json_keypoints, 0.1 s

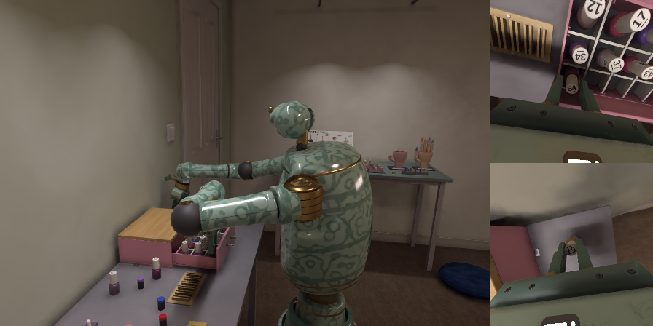R 694 -288 65, 32 1 -95, 2 -100 -1, 20. L 403 62 79, 0 1 -100, 1 -100 -1, 31. Base. Camera 97 1113 661, 17 -96 -23, -98 -18 1
{"right": {"points": [656.2, -289.9, 178.8, 693.8, -268.6, 65.1, 694.4, -308.2, 64.8]}, "left": {"points": [403.4, 61.0, 199.4, 403.6, 36.4, 79.2, 402.9, 87.1, 79.5]}, "base": [0.0, 0.0, 0.000]}

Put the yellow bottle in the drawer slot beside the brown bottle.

{"right": {"points": [656.8, -289.9, 188.1, 694.5, -278.4, 74.3, 694.8, -298.4, 74.1]}, "left": {"points": [404.1, 60.8, 208.8, 404.2, 36.3, 88.7, 403.5, 87.0, 89.0]}, "base": [-0.1, 0.0, 0.000]}
